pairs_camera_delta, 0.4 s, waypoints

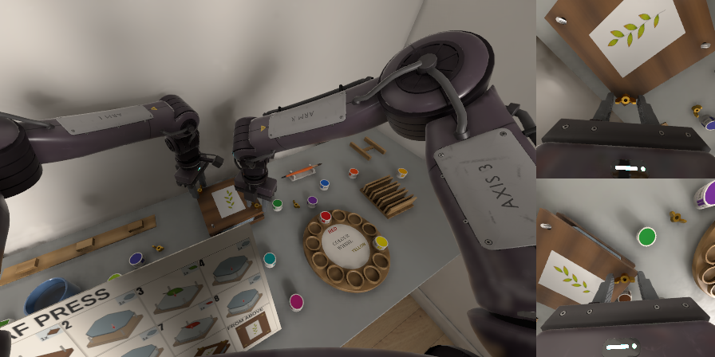R -35 84 639, 0 68 73, 93 27 -25, 42. L -230 36 681, -4 67 74, -25 71 -65, 42. Base. Camera 601, 0 -68 -74

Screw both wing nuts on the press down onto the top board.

R: position x=-1 y=+0 z=+1 rotation rx=+0.4 ry=-36.5 rz=-39.2 grip=-40 | L: position x=-1 y=+0 z=+1 rotation rx=+0.5 ry=-34.3 rz=-41.1 grip=-40 | base forward=+0 left=+0 turn_left=+0.0
